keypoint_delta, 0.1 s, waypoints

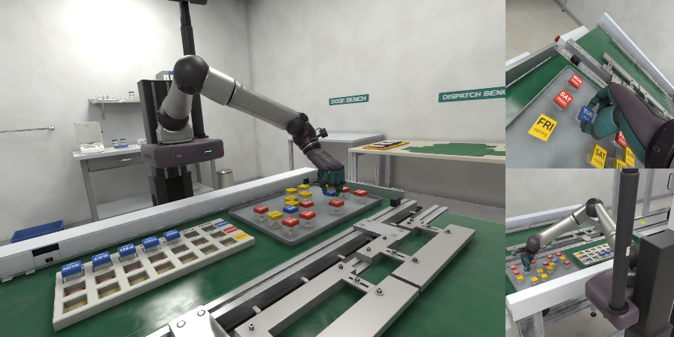R 222 246 745, 0 100 0, 62 0 -78, 14, tips 15 26 124, 16 66 125, 6 43 69, -9 40 62, -21 40 56. Base. Camera 286, -2 21 98, 100 8 0

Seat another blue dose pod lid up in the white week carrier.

R500476500509501490491501511t501513496i502488496m500500497r500500497l500500500 B499500500
